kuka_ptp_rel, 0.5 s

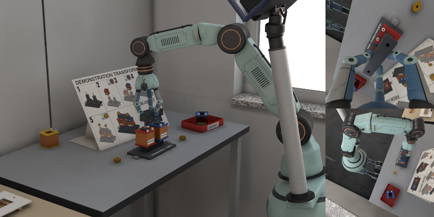R joints -9 19 72 -1 83 14, 505 83 157, -12 0 -99, 99 -8 -12, 36, tips 0 -25 150, 22 14 147, -23 13 147. Torso joints 110. Base. Camera -474 1721 717, 47 -84 -28, -87 -49 -1

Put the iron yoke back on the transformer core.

PTP_REL {A1 0.07, A2 0.88, A3 3.91, A4 0.00, A5 -4.79, A6 0.01}
GRIP(20.8)
